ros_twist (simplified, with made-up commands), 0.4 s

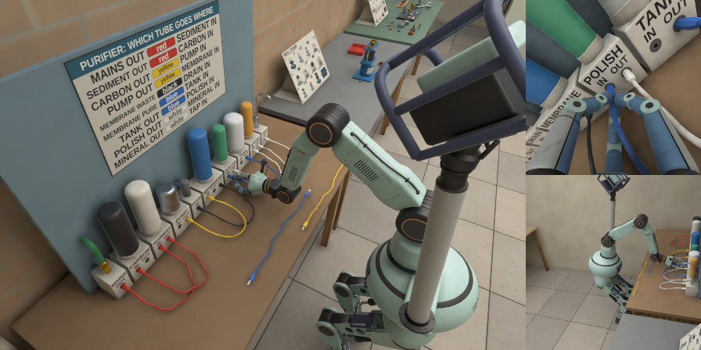R 636 -26 843, 96 -4 -26, -26 -27 -93, 3, tips 0 -10 147, 6 7 145, -7 6 146. Base. Camera 48 754 1766, 37 -63 -68, -86 -51 0

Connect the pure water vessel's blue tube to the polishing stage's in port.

twist: {linear: {x: 0.000, y: 0.000, z: 0.000}, angular: {x: 0.00, y: 0.00, z: 0.00}}
gripper: {position: 0.030}
thumb: {thumb_x: 0.000, thumb_y: -0.069, thumb_z: 0.007}
index: {index_x: 0.034, index_y: 0.021, index_z: 0.007}
middle: {middle_x: -0.035, middle_y: 0.022, middle_z: 0.005}
cmd_vel: {linear: {x: 0.000, y: 0.000}, angular: {z: 0.000}}
